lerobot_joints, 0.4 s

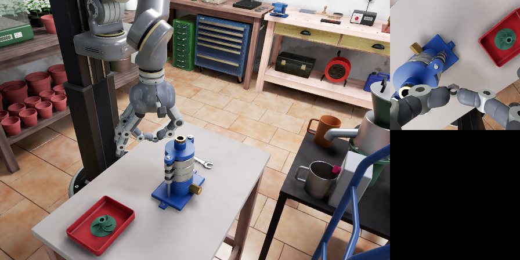R joints 15 52 -44 78 15 76 53, 549 -433 247, 0 0 -100, -74 -67 0, 8, tips 0 -19 158, 30 95 176, 0 13 160, -30 95 176. Torso joints 881. Camera 889 -948 713, -32 75 -58, 90 42 5
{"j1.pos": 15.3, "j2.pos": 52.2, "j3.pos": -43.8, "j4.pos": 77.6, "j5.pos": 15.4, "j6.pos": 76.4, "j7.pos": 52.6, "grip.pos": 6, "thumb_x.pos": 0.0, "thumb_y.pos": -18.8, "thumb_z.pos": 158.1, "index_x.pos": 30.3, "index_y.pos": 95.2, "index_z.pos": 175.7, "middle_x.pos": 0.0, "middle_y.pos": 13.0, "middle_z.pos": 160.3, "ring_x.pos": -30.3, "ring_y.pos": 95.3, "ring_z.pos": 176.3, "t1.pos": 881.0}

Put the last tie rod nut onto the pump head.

{"j1.pos": 16.0, "j2.pos": 55.8, "j3.pos": -39.8, "j4.pos": 74.1, "j5.pos": 15.9, "j6.pos": 74.0, "j7.pos": 47.3, "grip.pos": 0, "thumb_x.pos": 0.0, "thumb_y.pos": -13.0, "thumb_z.pos": 154.9, "index_x.pos": 30.3, "index_y.pos": 94.7, "index_z.pos": 175.9, "middle_x.pos": 0.0, "middle_y.pos": 4.0, "middle_z.pos": 155.9, "ring_x.pos": -30.3, "ring_y.pos": 94.8, "ring_z.pos": 176.5, "t1.pos": 881.0}
